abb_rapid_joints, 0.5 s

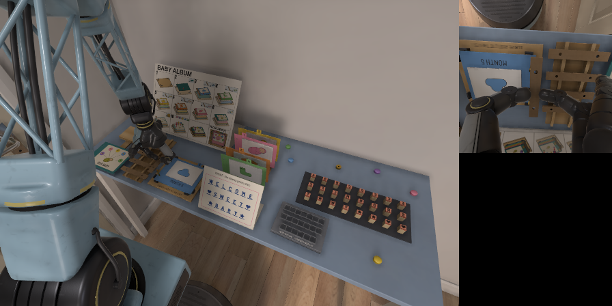R joints -18 32 8 126 -12 23 -48, 522 213 862, 0 -1 -100, 10 100 -1, 13, tips 0 -20 158, 30 116 164, 0 16 160, -30 115 165. Torso joints 506. Base. Camera 51 -281 1540, 63 26 -73, 34 -94 -4
MoveAbsJ [-17.5,31.7,8.5,126.5,-12.2,22.9,-48.5], vmax, fine, tool0;
g_MoveTo 12.7;
Set_thumb [0.0,-20.0,157.9];
Set_index [30.3,115.8,164.4];
Set_middle [0.0,15.9,159.7];
Set_ring [-30.3,114.9,165.3];
Set_torso [506.3];
Set_base [0.0,0.0,0.0];

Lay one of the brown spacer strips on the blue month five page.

MoveAbsJ [-16.7,32.2,8.1,127.3,-12.5,21.2,-48.9], vmax, fine, tool0;
g_MoveTo 10.5;
Set_thumb [0.0,-19.4,157.1];
Set_index [30.3,117.8,162.4];
Set_middle [0.0,14.7,159.0];
Set_ring [-30.3,121.2,160.3];
Set_base [-0.2,0.0,0.0];
